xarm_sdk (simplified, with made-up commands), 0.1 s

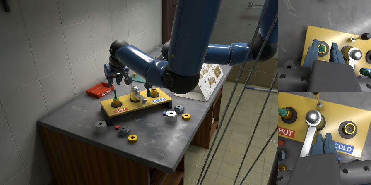R 505 29 146, 56 8 -83, 15 -99 0, 7. L 593 157 173, 55 -14 -82, -25 -97 0, 28. Base. Camera -235 653 601, 71 -54 -45, -63 -78 -5
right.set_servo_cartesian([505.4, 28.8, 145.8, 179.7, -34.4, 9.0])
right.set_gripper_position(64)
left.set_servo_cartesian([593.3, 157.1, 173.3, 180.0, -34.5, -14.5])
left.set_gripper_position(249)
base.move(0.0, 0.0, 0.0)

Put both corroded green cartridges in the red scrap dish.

right.set_servo_cartesian([504.6, 28.5, 136.5, 179.8, -34.4, 9.0])
right.set_gripper_position(0)
left.set_servo_cartesian([593.4, 157.1, 160.0, 180.0, -34.5, -14.6])
base.move(-0.1, -0.1, 0.0)
